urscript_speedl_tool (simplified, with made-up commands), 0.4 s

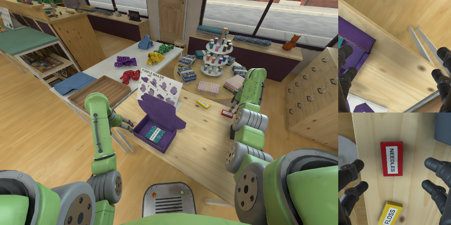R 459 611 517, 0 100 0, -47 0 -88, 83, tips 18 -50 147, 18 49 147, -18 50 147, -18 -50 147. L -285 582 323, -1 100 10, -100 0 -7, 117, tips 19 67 147, 18 -66 147, -18 -66 147, -18 67 147. Base. Camera 714, 0 79 61, 100 0 0

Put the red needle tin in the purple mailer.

right: speedl(in_tool([-0.021, -0.012, 0.141, 0.00, 0.00, 0.00]), a=5)
right: rq_move(109)
right: set_thumb([0.000, 0.011, 0.000])
right: set_index([0.000, -0.017, 0.000])
right: set_middle([0.000, -0.016, 0.000])
right: set_ring([0.000, 0.014, 0.000])
left: speedl(in_tool([0.000, 0.000, 0.000, 0.00, 0.00, 0.00]), a=5)
left: rq_move(19)
left: set_thumb([0.000, 0.000, 0.000])
left: set_index([0.000, 0.000, 0.000])
left: set_middle([0.000, 0.000, 0.000])
left: set_ring([0.000, 0.000, 0.000])
set_base([0.000, 0.000, 0.000])
